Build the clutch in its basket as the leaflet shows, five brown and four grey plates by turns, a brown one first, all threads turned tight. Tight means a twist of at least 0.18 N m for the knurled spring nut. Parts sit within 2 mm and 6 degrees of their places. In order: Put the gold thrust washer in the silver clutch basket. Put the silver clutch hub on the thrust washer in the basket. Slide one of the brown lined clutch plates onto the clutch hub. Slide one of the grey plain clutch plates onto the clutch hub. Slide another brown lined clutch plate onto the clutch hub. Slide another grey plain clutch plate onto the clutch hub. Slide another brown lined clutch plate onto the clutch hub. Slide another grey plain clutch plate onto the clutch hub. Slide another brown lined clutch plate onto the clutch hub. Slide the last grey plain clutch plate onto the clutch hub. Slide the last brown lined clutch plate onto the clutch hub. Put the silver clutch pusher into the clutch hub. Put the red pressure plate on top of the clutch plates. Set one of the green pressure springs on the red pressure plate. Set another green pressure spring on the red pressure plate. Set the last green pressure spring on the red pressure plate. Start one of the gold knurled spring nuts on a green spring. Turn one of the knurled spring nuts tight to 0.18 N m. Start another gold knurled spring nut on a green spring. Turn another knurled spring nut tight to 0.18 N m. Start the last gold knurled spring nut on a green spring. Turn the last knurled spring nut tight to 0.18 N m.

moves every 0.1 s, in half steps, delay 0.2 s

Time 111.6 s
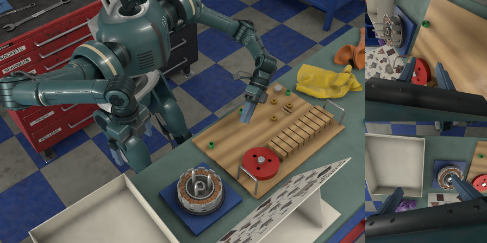C547 R454710421501600499559500581110e382670439 L545769498467576445542565563045e550744599

L568506597533502478500e514452544
L568508597534502480500
L568508597534502480500
L566508598533504478500
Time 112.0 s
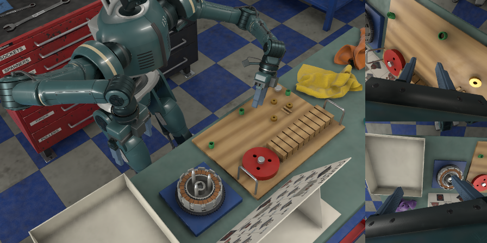C547 R454710421501600499559500581110e382671439 L557770517477590462550544574045e553735608

L568506597533504478500
L568508597533502478500
L565510594532500479500
L553520579524502483500
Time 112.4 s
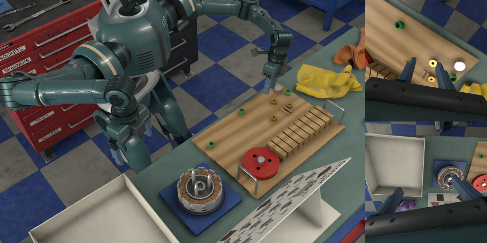C547 R454710421501600499559500581110e382670439 L572772538491599486557516581045e553729615

L538528556518502489500
L521522530511500495500
hold
hold
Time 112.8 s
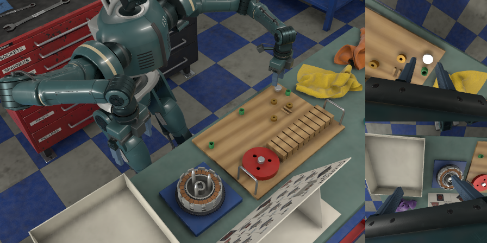C547 R454710421501600499559500581110e382671439 L580776551500600500558500581045e552727619

hold
hold
hold
L499500498
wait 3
L499520498
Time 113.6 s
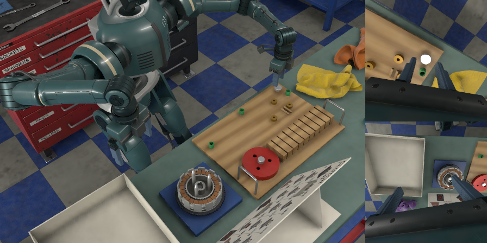C547 R454710421501600499559500581110e382670439 L580776551500600501558499582045e552727619

L499538498
L500546500
L500540500
L500526500499500498500
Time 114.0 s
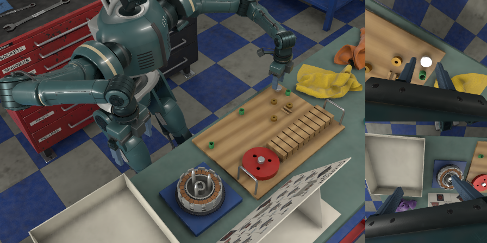C547 R454710421501600499559500581110e382670439 L580782551500600501558499582045e551729619

hold
hold
L500500500500500500460
L500500500500500500460
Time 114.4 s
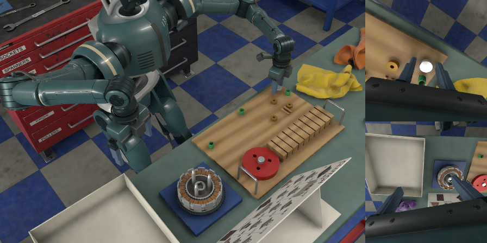C547 R454710421501600499559500581110e382670439 L580786551501600501558499581045e551731619

L500500500500500500460
hold
hold
hold
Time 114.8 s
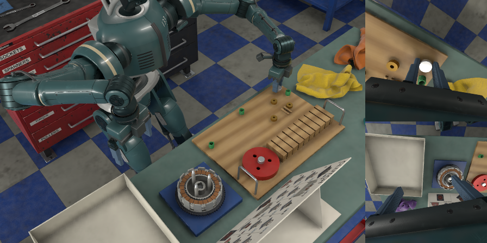C547 R454710421501600499559500581110e382670439 L580786551501600501558499581028e551731619

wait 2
L491480482
L483462459500502500500e514490469
L472456435500504500500
L466460420500504500500
L461462411500504500500
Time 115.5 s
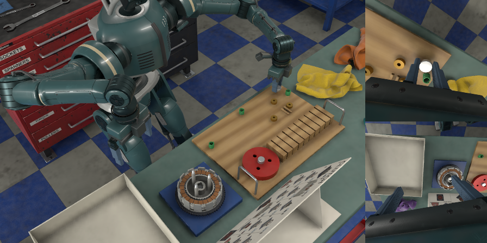C547 R454710421501600499559500581110e382670439 L578781545501600501559499581028e553729613

L461464411500504500500
L462466413500504500500
L464464413500504500500
L464464413500504500500e503484414
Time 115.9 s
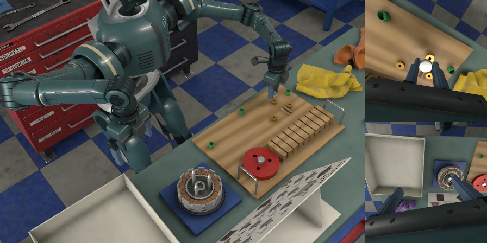C547 R454710421501600499559500581110e382670439 L570773526501600501561499579028e556730596

L461464411500504500500e504462416
L462464413498504501500e498462418
L462462413498504501500e489472416
L462464413500504500500e482474410
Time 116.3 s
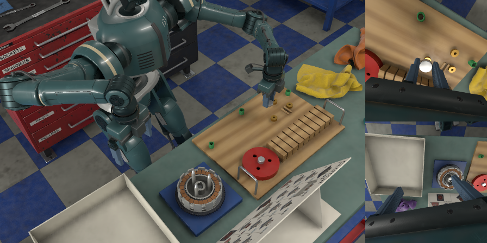C547 R454710421501600499559500581110e382670439 L561764505501600500563499577028e557724577

L462464413500504500500
L462464413498504501500
L464464414498504499500
L469468424499504498500
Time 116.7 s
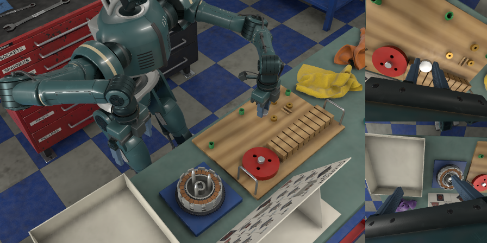C547 R454710421501600499559500581110e382670439 L553757486500600500566500575028e552719558

L473476439500504500500
L485486467
hold
hold
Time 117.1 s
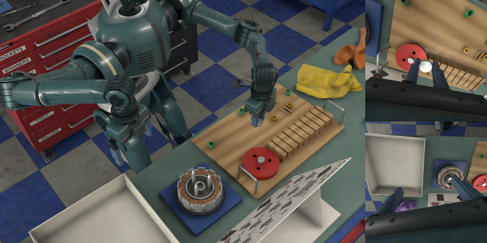C547 R454710421501600499559500581110e382670439 L548752473500600501568499574028e544714545

hold
L499500498
hold
B500499499
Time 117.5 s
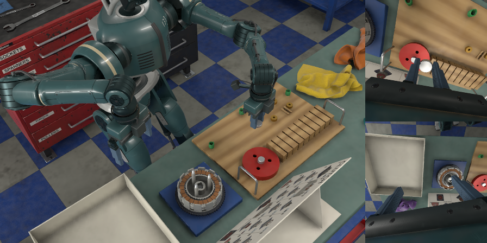C547 R454710421501600499559500581110e382670439 L548751473500600500568500574028e544714545

B499495498
B498490496
B497484495
B496478493
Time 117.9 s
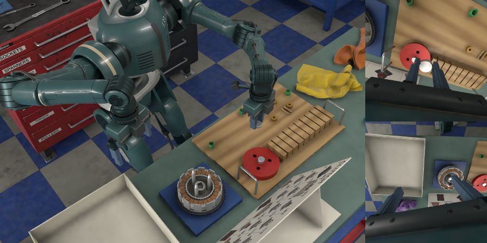C547 R453710420501600499559500581110e380670438 L547752472500600500568500574028e543714543

B495474491
B494471489
B493468488
B493465488
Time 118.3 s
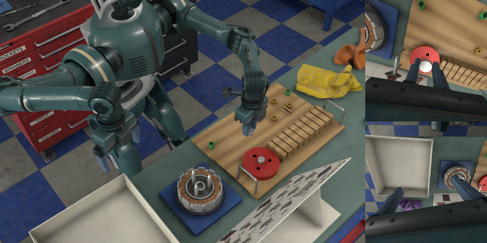C547 R442710413501600499561500579110e369670432 L537751462500600500570500572028e535714533

B493463488
L500500500 B493463487
B493464487
B493466488
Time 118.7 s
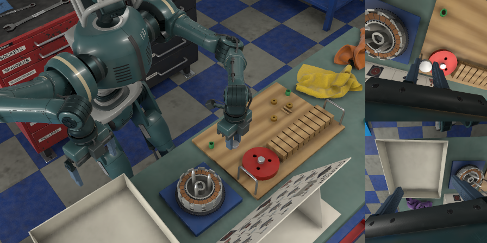C547 R423710401501600499564500577110e353670424 L520751447500600500572500569028e522714519

B493468489
B494470490
B495474491
B496478492
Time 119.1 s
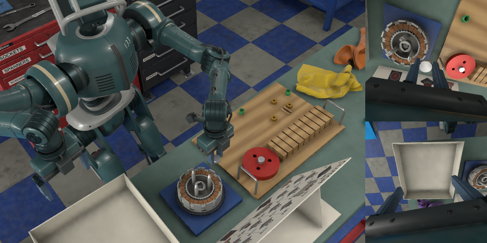C547 R409710394501600499567500575110e338671418 L508752436500600500575500567028e510714507

B496483494
B498489496
B499495498
hold
